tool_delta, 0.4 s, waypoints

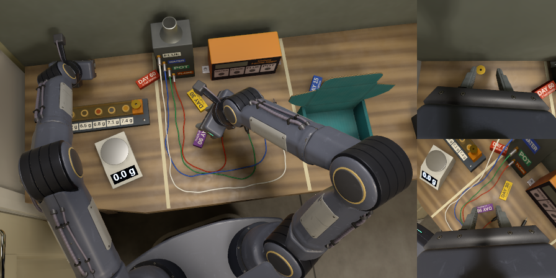R -7 991 338, -37 91 20, 47 0 88, 42. L -364 1062 528, -2 81 59, 100 0 4, 46. Base. Camera 1965, 0 96 27, 100 0 0

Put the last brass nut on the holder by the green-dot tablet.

R500500500 L492484531506504494500 B500500500
